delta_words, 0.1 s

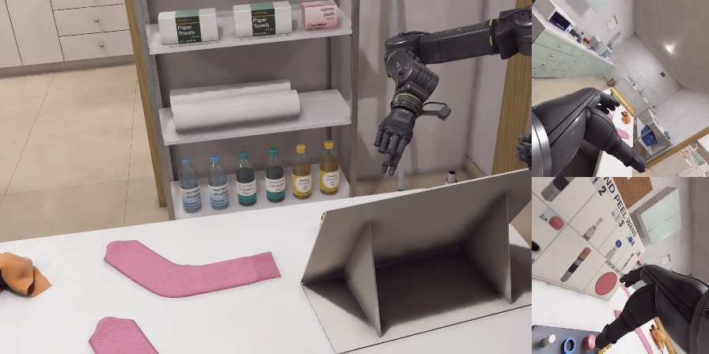R 217 637 1110, -34 90 -28, -26 -38 -89, 81, tips 13 -11 103, 20 89 104, 5 90 105, -8 34 56, -18 33 50. L 381 430 840, -73 0 69, 68 -5 73, 81, tips 13 10 103, 18 -89 104, 3 -89 105, -11 -90 102, -24 -88 86. Camera 1613, -3 50 86, 100 6 0

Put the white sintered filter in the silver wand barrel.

R right 2 down 9 away 2 tipaway 3 ccw 4 tipright 2 close 12t500511501i500486501m500489500r500500501l500500500
